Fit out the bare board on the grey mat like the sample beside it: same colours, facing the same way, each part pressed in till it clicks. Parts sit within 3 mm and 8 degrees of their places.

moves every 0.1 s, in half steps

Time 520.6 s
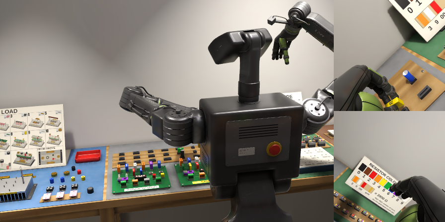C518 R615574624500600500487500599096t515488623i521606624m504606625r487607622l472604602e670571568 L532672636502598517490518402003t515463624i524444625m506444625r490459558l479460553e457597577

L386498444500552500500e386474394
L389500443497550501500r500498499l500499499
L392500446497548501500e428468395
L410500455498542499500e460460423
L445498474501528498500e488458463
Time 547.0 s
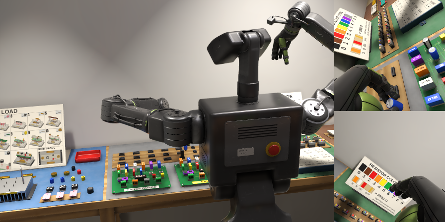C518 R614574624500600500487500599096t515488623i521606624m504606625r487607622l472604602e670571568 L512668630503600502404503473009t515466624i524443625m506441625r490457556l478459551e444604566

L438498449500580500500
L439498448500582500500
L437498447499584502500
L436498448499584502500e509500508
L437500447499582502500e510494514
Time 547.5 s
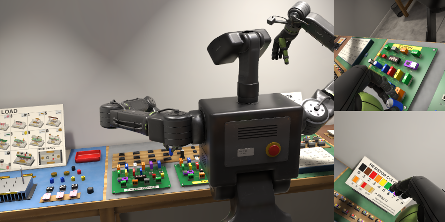C518 R614573624500600500487500599096t515488623i521606624m504606625r487607622l472604602e670571568 L495668617504600500412504547009t516466624i524443625m506441625r490457556l478459551e443607565

L439498448499582502500e508492510
L438500449501580503500e502494501
L440498453501574503500e498492499
L447504458499568504500e498494499
L457512464499558504500
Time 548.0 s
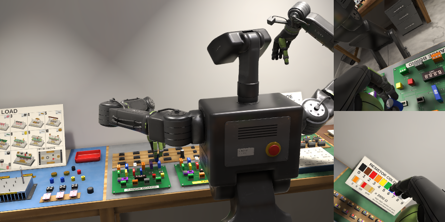C518 R614574624500600500487500599096t515488623i521606624m504606625r487607622l472604602e670571568 L479669604503600498464503593009t516466624i524443625m506441625r490457556l478459551e442606564

L465516470501546503500
L475522479499530502500t502484494i498509496m500509496
L488522490499516502500t501486496i498508497m500507497
L496514495
hold
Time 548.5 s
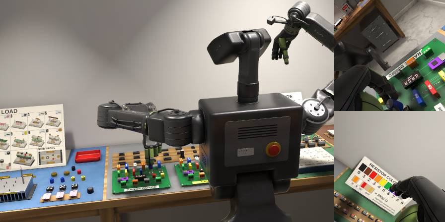C518 R614573624500600500487500599096t515488623i521606624m504606625r487607622l472604602e670571568 L473674599502600497488503599009t515466624i524443625m506441625r490457556l478459551e441607563

Lt502485495
hold
hold
hold
hold
L500500500
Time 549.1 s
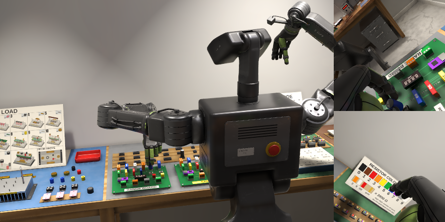C518 R614573624500600500487500599096t515488623i521606624m504606625r487607622l472604602e670571568 L473674599502600497488503599009t515466624i524443625m506441625r490457556l478459551e441607563

hold
L501498498
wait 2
L501508496502496501500
L501516496502492501500
L501514496
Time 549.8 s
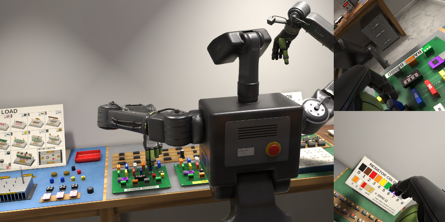C518 R614574624500600500487500599096t515488623i521606624m504606625r487607622l472604602e670571568 L473676599501600498485503599009t515466624i524443625m506441625r490457556l478459551e441608562

L499510497
L499508497
L501508498
L501512498
L499514497t502483494m499509496
